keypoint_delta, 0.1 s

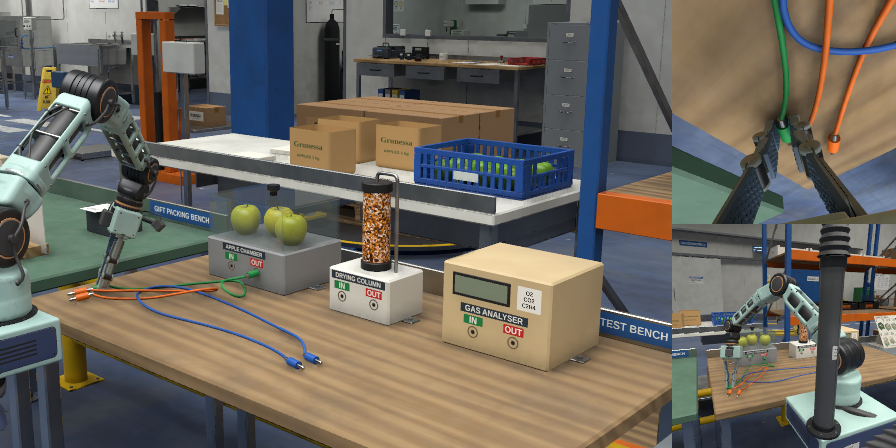R -542 626 2112, -32 94 -14, 38 -1 -93, 14. Base. Camera 651, 0 22 97, 100 0 0

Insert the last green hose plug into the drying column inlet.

R502474498504500491492500517 B500500500
